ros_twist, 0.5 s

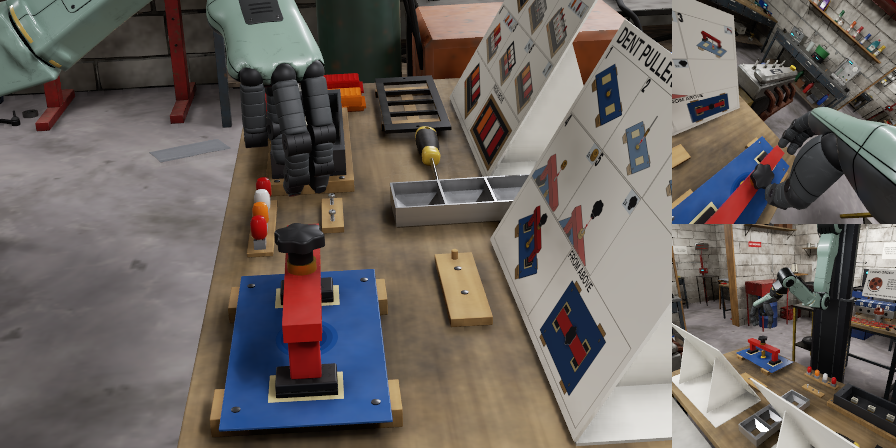R 462 -184 209, 0 -1 -100, 0 -100 1, 63, tips 19 15 149, 31 97 150, 8 97 150, -13 48 80. Camera 262 -1073 534, 24 89 -39, 96 -28 -5

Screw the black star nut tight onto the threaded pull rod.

finished: true
